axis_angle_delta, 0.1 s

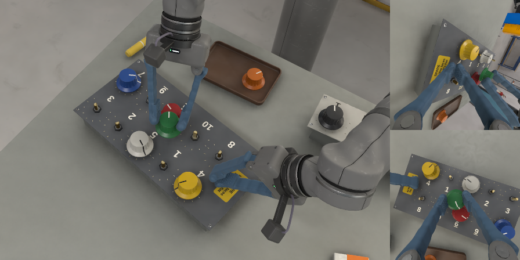R 699 21 116, 41 16 -90, 37 -93 0, 33. L 720 150 71, 11 -70 -71, 11 -70 71, 0. Camera 1045 303 815, -43 -28 -86, -59 81 3

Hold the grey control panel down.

right position: -1.2 5.6 0.0; rotation: 0.01 -0.01 1.00 31.2; gripper: 0.0
left position: 0.0 0.4 -1.5; rotation: 0.90 -0.28 -0.32 0.3
